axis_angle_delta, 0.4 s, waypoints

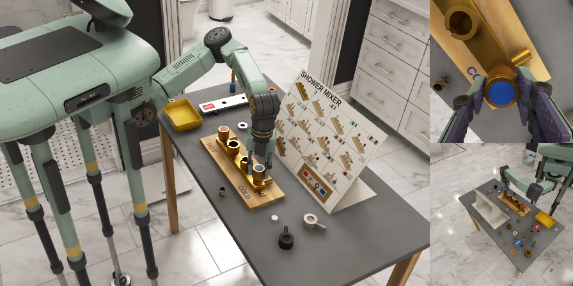R 394 -391 99, 0 0 -100, 61 -80 0, 36. Base. Camera -396 -980 1022, 55 54 -64, 70 -71 0

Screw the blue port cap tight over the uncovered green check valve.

position: 0.1 0.0 -1.1; gripper: 2.7
